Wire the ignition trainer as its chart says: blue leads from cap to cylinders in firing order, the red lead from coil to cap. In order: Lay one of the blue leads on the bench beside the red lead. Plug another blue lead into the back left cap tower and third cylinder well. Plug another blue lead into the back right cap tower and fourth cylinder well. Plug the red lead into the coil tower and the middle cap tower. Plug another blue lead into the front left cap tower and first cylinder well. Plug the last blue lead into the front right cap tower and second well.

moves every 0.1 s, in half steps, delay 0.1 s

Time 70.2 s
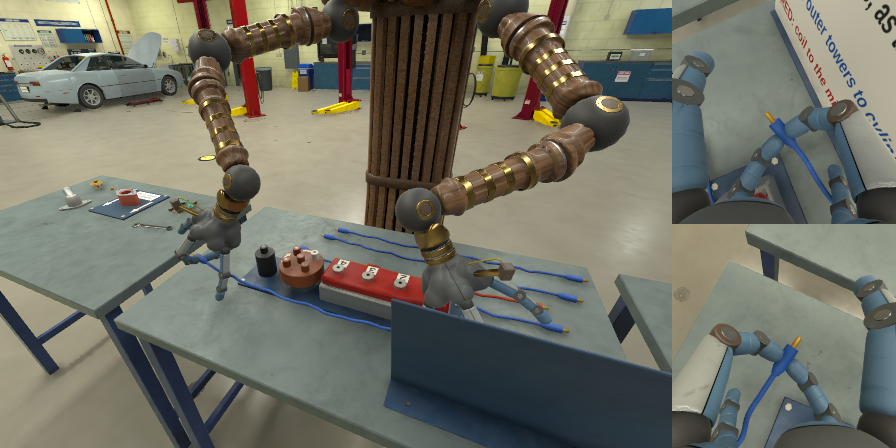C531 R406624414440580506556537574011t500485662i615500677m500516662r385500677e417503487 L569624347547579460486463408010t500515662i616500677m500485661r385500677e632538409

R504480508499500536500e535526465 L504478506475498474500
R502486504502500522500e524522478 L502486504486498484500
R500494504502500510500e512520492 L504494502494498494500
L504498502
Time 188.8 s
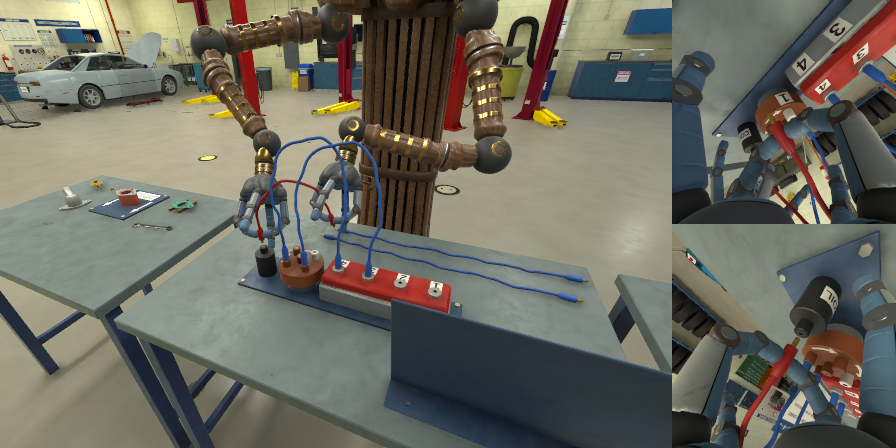C531 R446615425497573432600499494010t500485661i615500677m500514660r371500671e398499538 L495612438476579443592499461010t500514661i615500677m502485661r384500677e614574469

R506506500492504506500
R508508498490506508500
R508510500492506506500
R504508502
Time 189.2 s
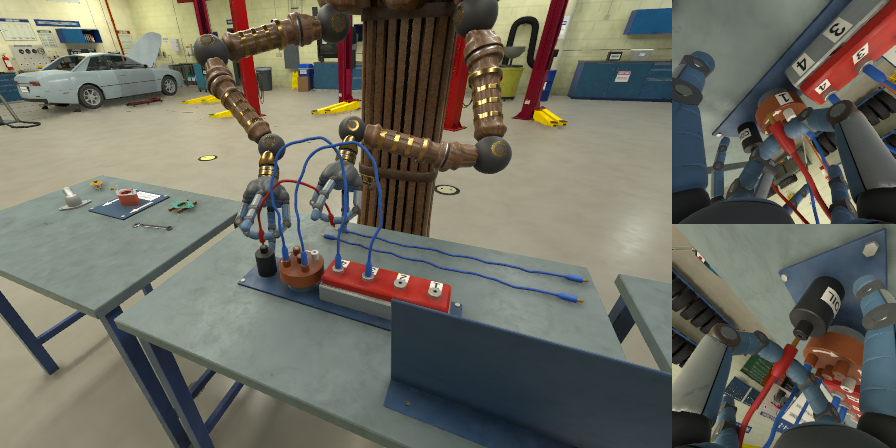C531 R447617425492570429600503492010t500485661i615500677m500514660r371500671e399506539 L495612438476579443592499461010t500514661i615500677m502485661r384500677e614574469

R502506502
R504506504
R504506504
hold
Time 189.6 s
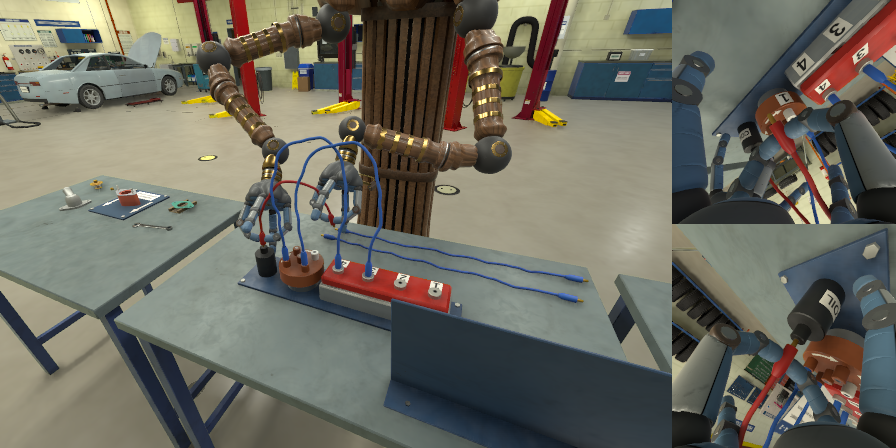C531 R447619425491568428599504490010t500485661i615500677m500514660r371500671e399509540 L495612438476579443592499461010t500514661i615500677m502485661r384500677e614574469

hold
hold
R504498502
hold
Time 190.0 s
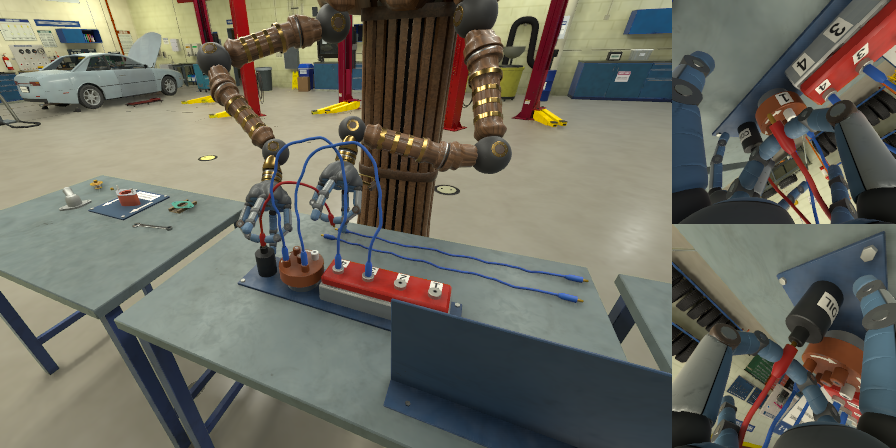C531 R447619425491569428599504490010t500485661i615500677m500514660r371500671e399510541 L495612438476579443592499461010t500514661i615500677m502485661r384500677e614574469

hold
R502500502t500516487m500476480
R502504504t500518485m500474477
R502508504
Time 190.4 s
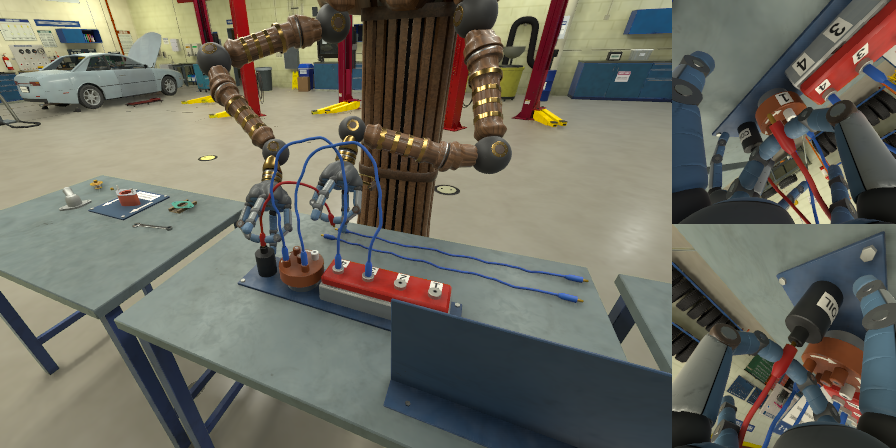C531 R447619425491568428599504490009t500485661i615500677m500514660r371500671e399510541 L495612438476579443592499461010t500514661i615500677m502485661r384500677e614574469

R502512504e506506490
R502516504
R504520504
R504522502
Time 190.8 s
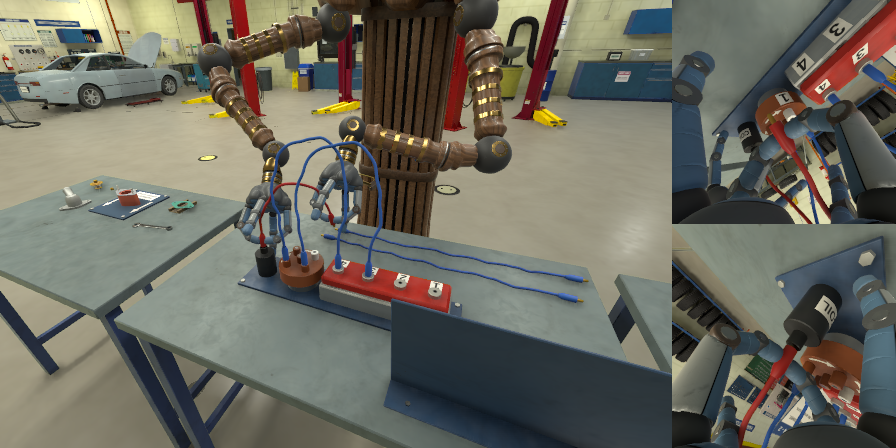C531 R447621425491568428599504490009t500485661i615500677m498514660r370500671e400511541 L495612438476579443592499461010t500514661i615500677m502485661r384500677e614574469

R504524502
R504524502
hold
hold
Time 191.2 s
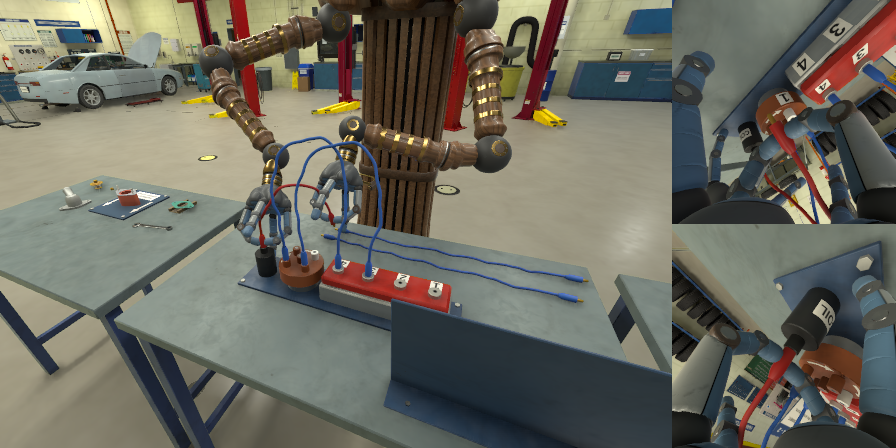C531 R447622425491568427599504491009t500485660i615500678m496514659r370500670e400512541 L495612438476579443592499460010t500514661i615500677m502485661r384500677e614574469

hold
hold
R504508502
R506498502
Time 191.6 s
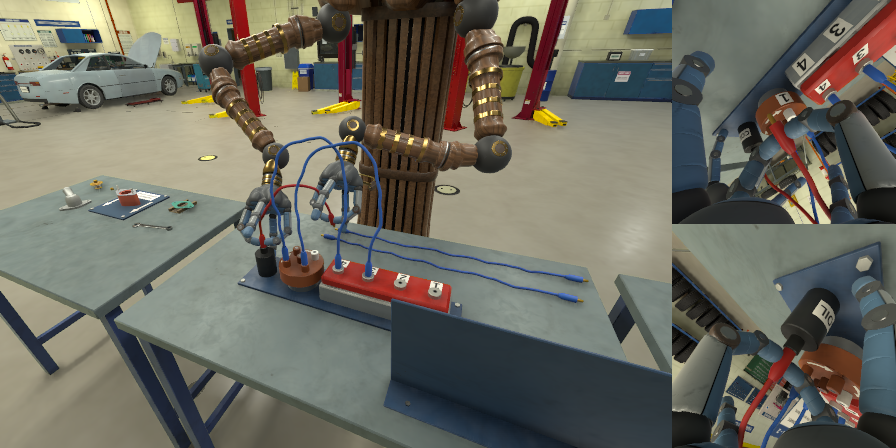C531 R447622425491569428599504491009t500485661i614500678m495513659r370500670e400512540 L495612438476579443592499461010t500514661i615500677m502485661r384500677e614574469

R506494502
R506494502
hold
hold
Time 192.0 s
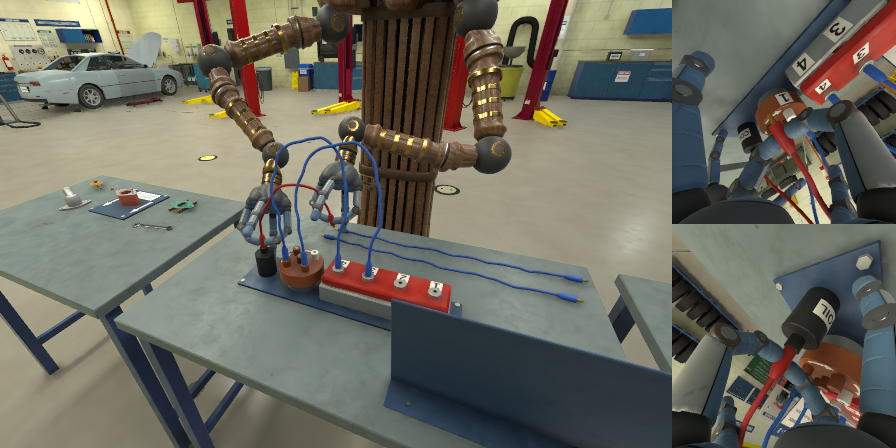C531 R447622425491569428599504490009t500485661i615500678m497514659r370500671e400511541 L495612438476579443592499461010t500514661i615500677m502485661r384500677e614574469

hold
R504496500
hold
Ri501500499m503475478
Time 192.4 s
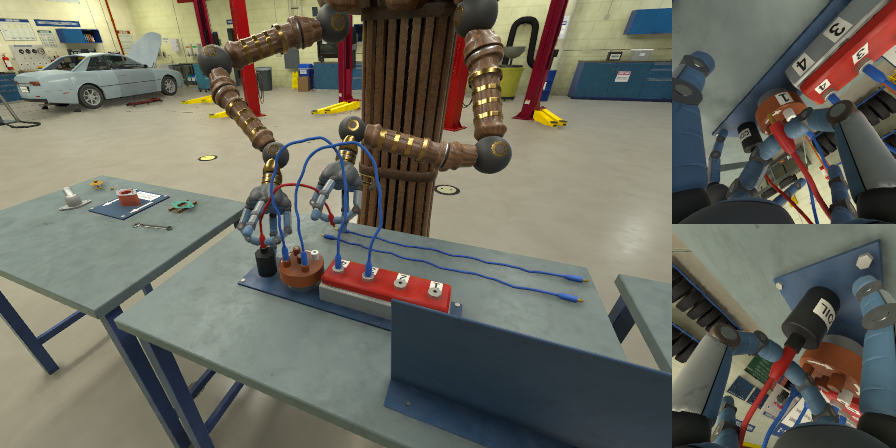C531 R447622425491568428599503490009t500485661i615500678m497514660r370500671e400512541 L495612438476579443592499461010t500514661i615500677m502485661r384500677e614574469

Rt500512490i510500495m503483486r496500497
Rt500501498i519500489m503498498r490500493
Rt500493501i523500487m503508503r491500493
Rt500493501i518500488m503510503r491500493
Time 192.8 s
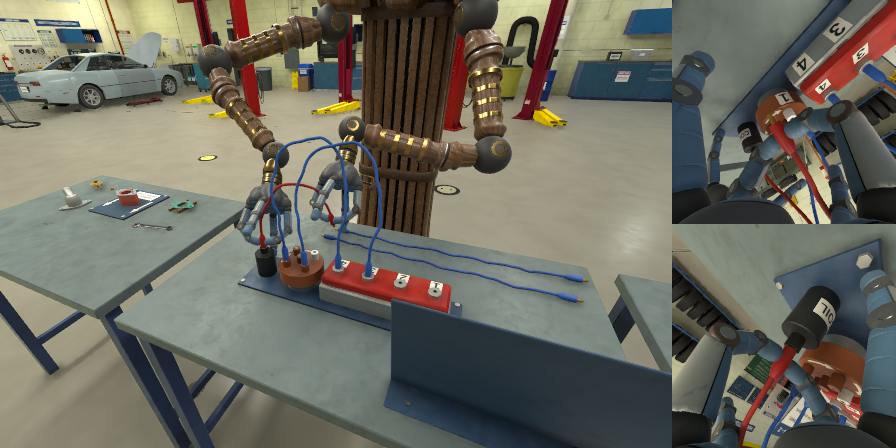C531 R447622425491568428599503490011t500483662i624500673m498514660r367500668e400512541 L495612438476579443592499461010t500514661i615500677m502485661r384500677e614574469

Rt500493501i518500486m502510503r492500493
Rt500497501m500505502r491501492
Rt500500501i507500494m500501501r489501490
Rt500501500i502500498r488501489
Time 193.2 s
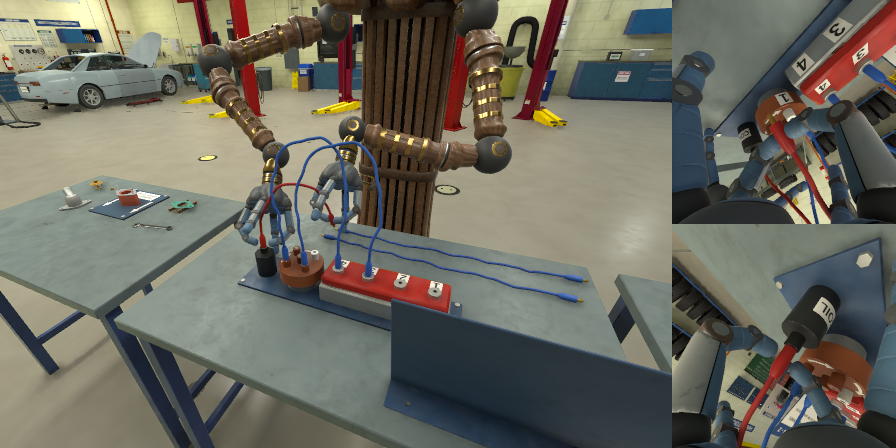C531 R447622425491568428599503490028t500476663i645500658m500524663r363500665e400512541 L495612438476579443592499461010t500514661i615500677m502485661r384500677e614574469

Rr487500487
Rr486500486
R502498502r486500485
R502496506r489500486
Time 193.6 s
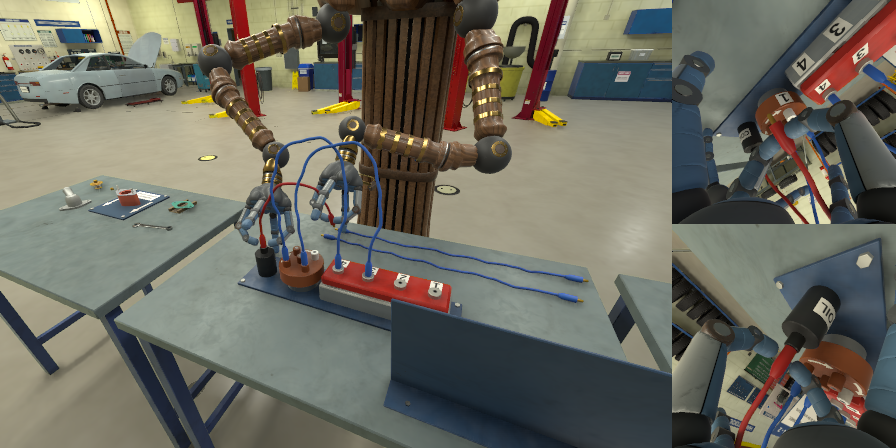C531 R447622425491568428599503490026t500477663i646500657m500523663r353500656e400512541 L495612438476579443592499461010t500514661i615500677m502485661r384500677e614574469

R504490524r492500490
R505484546r495500493 L500498502
R505486576r496501493 L496498506
R506492600504500500500r496501493e477488560 L484498506
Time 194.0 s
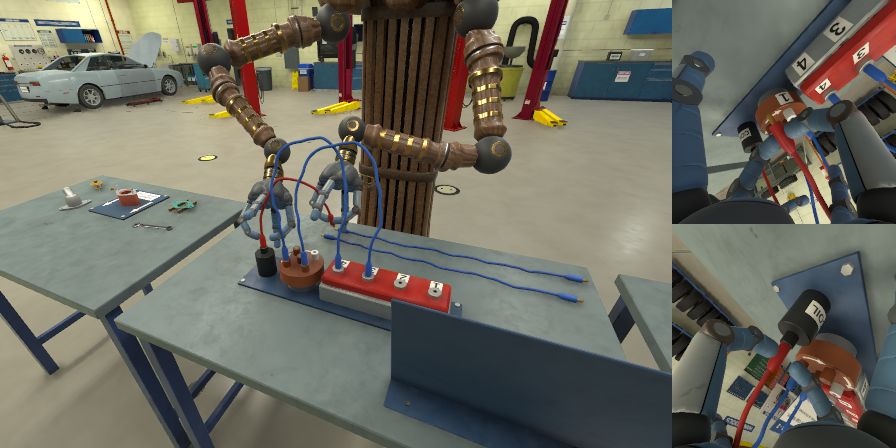C531 R447620432491569428599504490026t500477663i646500657m500523663r348500651e398511545 L495612438476579443592499460010t500514661i615500677m502485661r384500677e614574469

R508500616514500500500r496501493e479466542 L452500495
R508508620524500500500r496500493e484446518 L430502479500498502500
R502514622534498499500r496500493e486436512 L441506455
R494514612536498499500r496500493e488440512 L461508435
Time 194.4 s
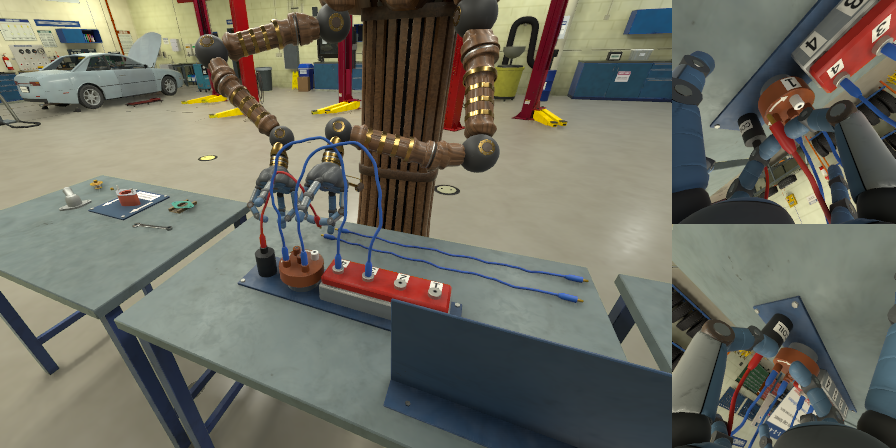C531 R449621458491577437600504491026t500477663i646500657m500523663r348500651e393504556 L483612435477579443592500461010t500514661i615500677m502485661r384500677e605572467

R487508574524498498500r496500493e492454510 L473508427
R483502534512498500500r496500494e494468506 L475508430
R488500512504498500500r502500502e498482500 L475506432
R496500504r504500504e500492496 L477506436
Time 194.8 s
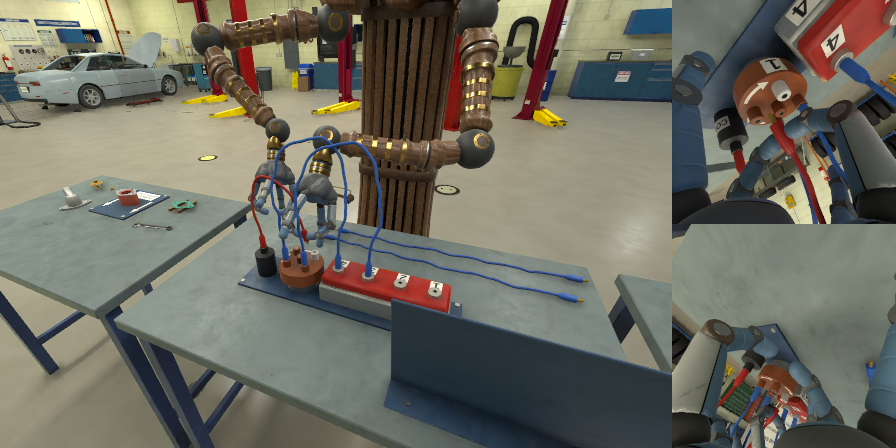C531 R445622472492585449600505493026t500477663i646500657m500523663r347500651e391495560 L476615420477579443592500462010t500514661i615500677m502485661r384500677e598567462

Rr504500504e500494494 L485504458
L494500482
Rr499500499 L502498496
hold
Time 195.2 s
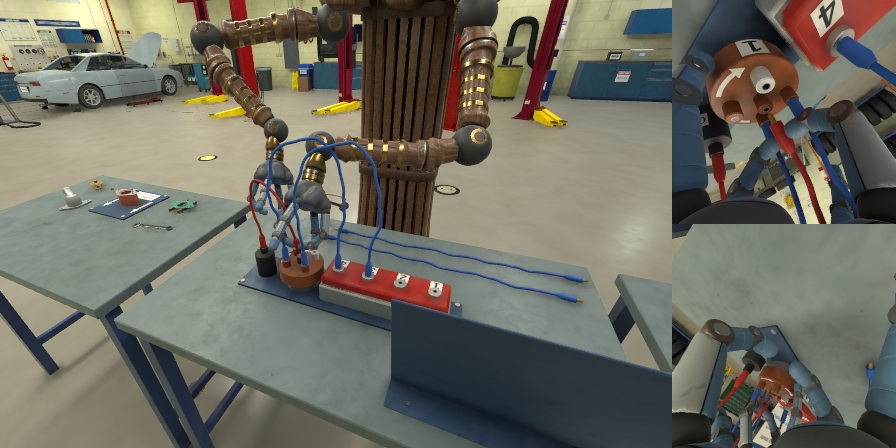C531 R445623472493586449600504493026t500477663i646500657m500523663r355500658e391494560 L473616412476579443592500461010t500514661i615500677m502485661r384500677e594563459

hold
hold
hold
hold
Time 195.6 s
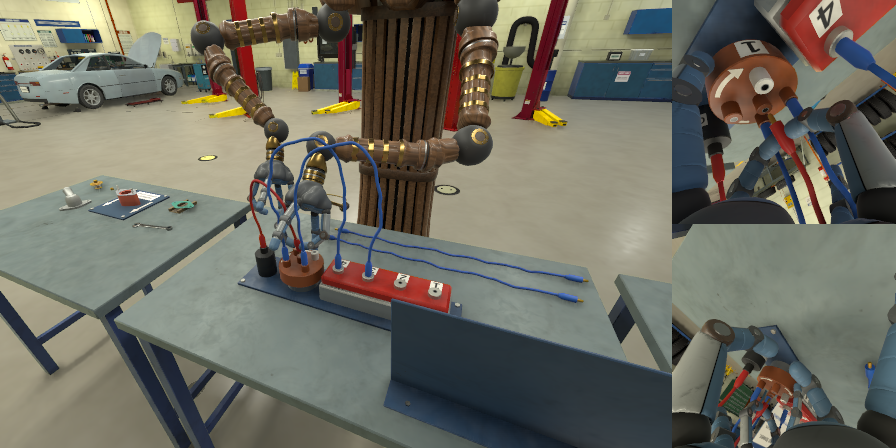C531 R445623472493586449600504493026t500477663i646500657m500523663r355500659e391494560 L473616412476579443592500461010t500514661i616500676m502485661r384500677e594563459

R506498502
hold
R504498500
hold
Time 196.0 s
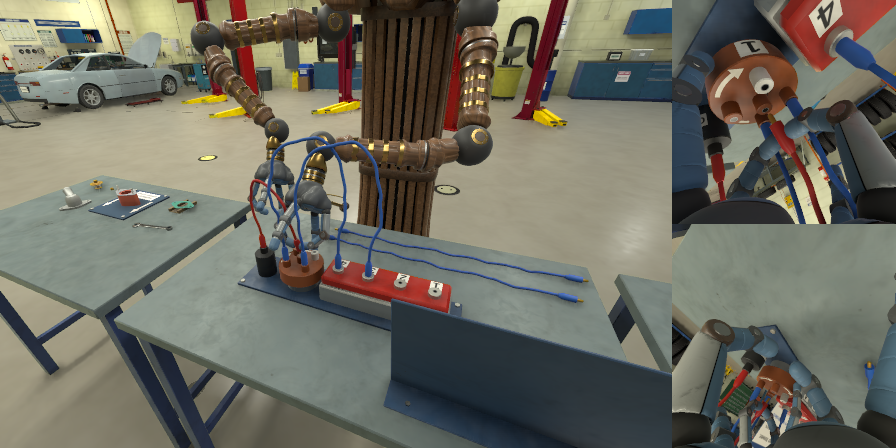C531 R445623472493586449600504493026t500477663i646500657m500523663r355500659e391494560 L473616412476579443592500461010t500514661i616500676m502485661r384500677e594563459

hold
hold
R504498502
hold
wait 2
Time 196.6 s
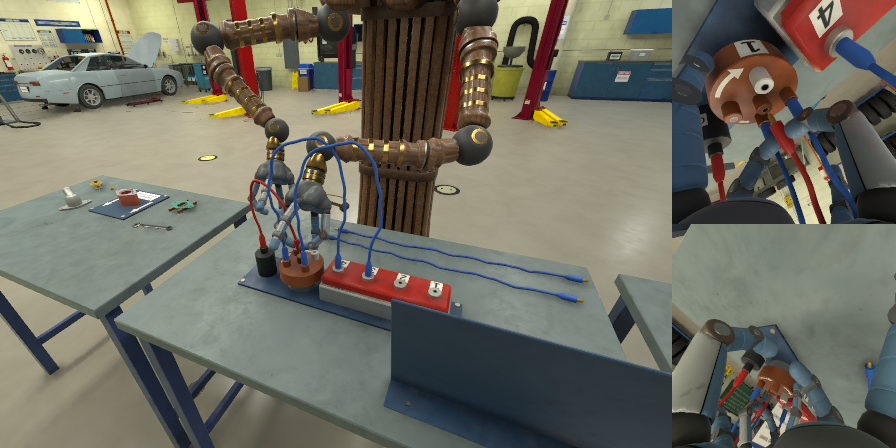C531 R445623472493586449600504493026t500477663i646500657m500523663r355500659e391494560 L473616412476579443592500461010t500514661i616500676m502485661r384500677e594563459

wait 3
L502500502
L500504502498500500500
L500508504
L500510504
L502510504
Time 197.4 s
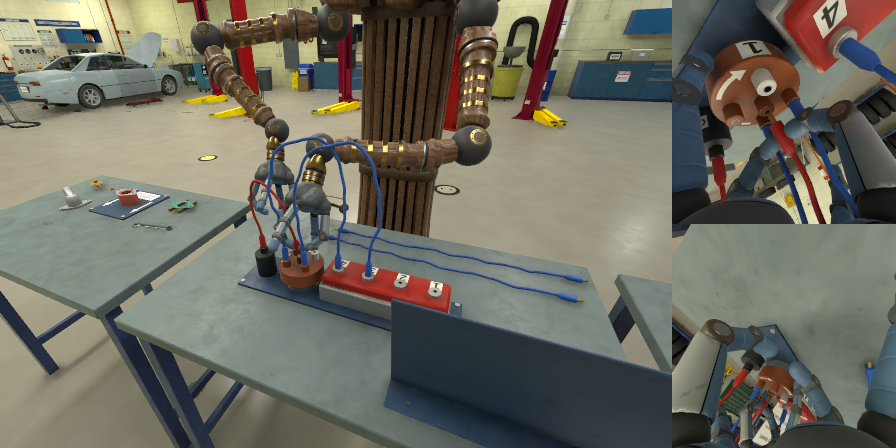C531 R445623472493586449600504493026t500477663i646500657m500523663r355500659e391494560 L473617412476578443592500461010t500514661i616500676m502485661r384500677e594564460

L504508504
L506506506
L506504508
L504504508
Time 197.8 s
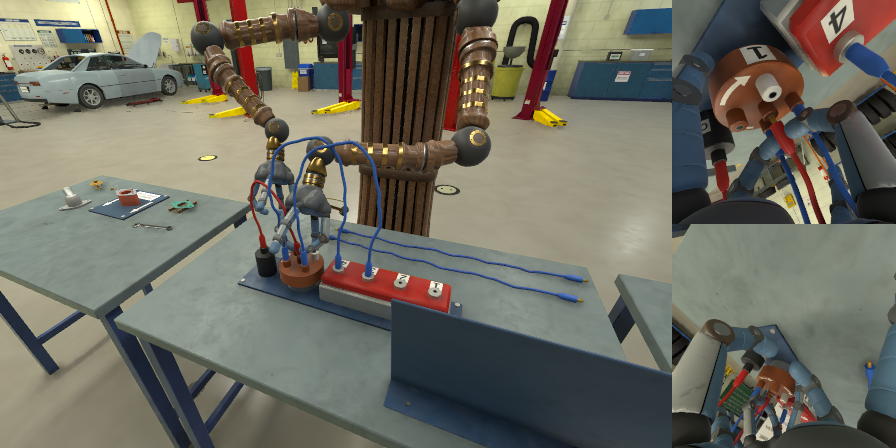C531 R445623472493586449600504493026t500477663i646500657m500523663r355500659e391494560 L473619413476578442592500461010t500514661i616500676m502485661r384500677e594565460

L504502508
L504502506
hold
L502502504500500498500
